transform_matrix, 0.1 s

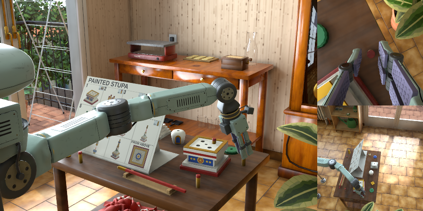R 961 -265 60, 33 -17 -93, -46 -89 0, 27. Base. Camera -209 -756 606, 77 56 -29, 58 -81 -2
matrix: 0.823 -0.463 0.329 0.961 -0.429 -0.887 -0.173 -0.265 0.372 0.001 -0.928 0.060; gripper: 0.027
base: 0.000 0.000 0.000

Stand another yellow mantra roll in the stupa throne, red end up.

matrix: 0.819 -0.471 0.329 0.961 -0.437 -0.882 -0.176 -0.264 0.373 0.000 -0.928 0.052
